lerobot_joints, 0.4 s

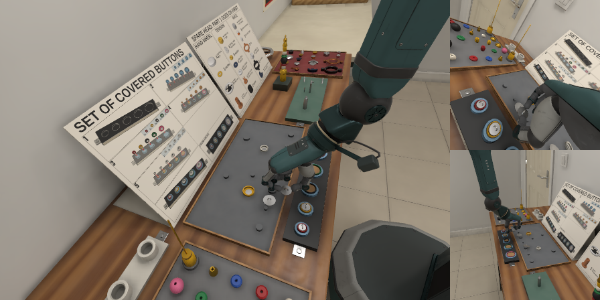R joints -44 47 124 -30 7, 397 355 44, -2 8 -100, 78 63 4, 9, tips 17 29 106, 18 64 108, 6 44 67. Torso joints 725. Camera 253 643 474, 55 -49 -68, -74 -67 -12
{"j1.pos": -44.2, "j2.pos": 47.3, "j3.pos": 123.9, "j4.pos": -30.4, "j5.pos": 6.7, "grip.pos": 10, "thumb_x.pos": 17.5, "thumb_y.pos": 29.5, "thumb_z.pos": 106.3, "index_x.pos": 17.6, "index_y.pos": 63.5, "index_z.pos": 108.2, "middle_x.pos": 6.1, "middle_y.pos": 44.2, "middle_z.pos": 66.5, "t1.pos": 725.4}

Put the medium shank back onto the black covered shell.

{"j1.pos": -42.2, "j2.pos": 45.7, "j3.pos": 133.2, "j4.pos": -37.7, "j5.pos": 6.4, "grip.pos": 7, "thumb_x.pos": 17.3, "thumb_y.pos": 31.2, "thumb_z.pos": 105.1, "index_x.pos": 17.6, "index_y.pos": 60.5, "index_z.pos": 107.2, "middle_x.pos": 6.1, "middle_y.pos": 44.2, "middle_z.pos": 66.4, "t1.pos": 725.4}
